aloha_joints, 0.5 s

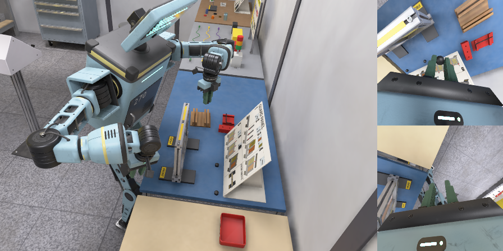R joints 119 79 -97 122 -75 104 74, 318 -384 229, -30 0 -95, -47 -87 14, 24. L joints 110 40 -77 126 98 -101 -113, 362 145 271, 1 0 -100, 35 94 0, 19. Torso joints 467. Base. Camera 775 -950 1043, -33 71 -63, 88 46 6
[1.915, 0.697, -1.344, 2.197, 1.718, -1.758, -1.981, 0.17, 2.072, 1.372, -1.695, 2.123, -1.303, 1.810, 1.293, 0.22, 0.467, 0.000, 0.000, 0.000]

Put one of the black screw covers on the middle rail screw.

[1.979, 0.305, -1.352, 2.039, 1.757, -1.750, -1.776, 0.00, 2.072, 1.372, -1.695, 2.124, -1.303, 1.810, 1.293, 0.22, 0.467, 0.000, 0.000, 0.000]
